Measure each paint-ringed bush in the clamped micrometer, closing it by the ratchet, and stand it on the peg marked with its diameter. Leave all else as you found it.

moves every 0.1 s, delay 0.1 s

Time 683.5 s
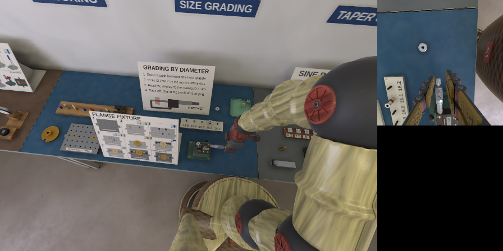C566 R549709311500600499489499401026e549542272

R500489499
R496480500
R479480503
R460487505
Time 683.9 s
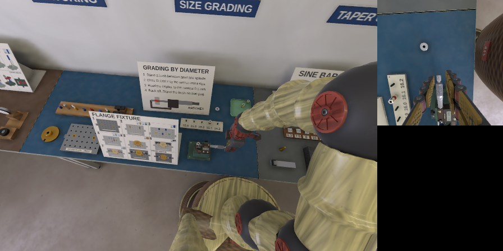C566 R548704311500600499489499401026e548540268

R448494506
R444498506
R444500505
R447499505
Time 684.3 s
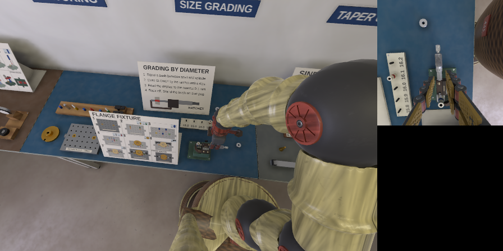C566 R527702314501600499489499401026e540539267

R458499503
R471499502
R486499501
R496499500
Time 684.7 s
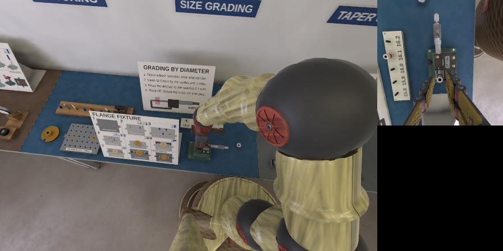C566 R511702315501600499489500401026e532541269

R500499499
hold
R500500499
R500505499
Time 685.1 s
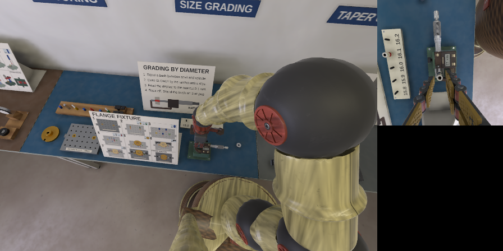C566 R511702316500600499489499401026e531541270

R500511499500500500474
R500511500
R500508500
hold
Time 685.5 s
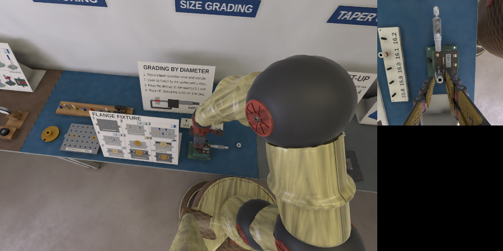C566 R510707316500600499489499401026e530543273

R501500498
hold
hold
hold
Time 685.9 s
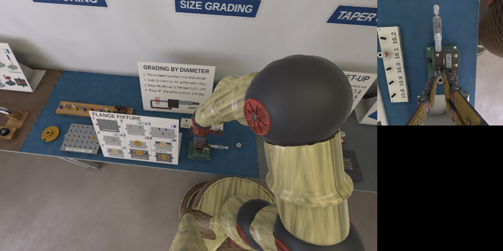C566 R510707316500600499489499401014e530544274

hold
R501493498
R501486499
R501479501
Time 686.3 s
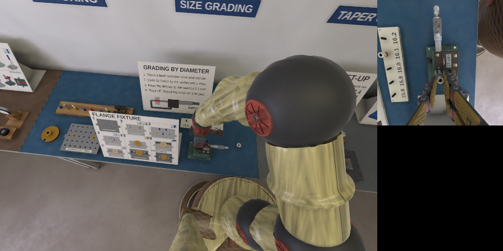C566 R511706315500600499489499401014e530544273

R501476507
R501483524
R501494543
R497504554
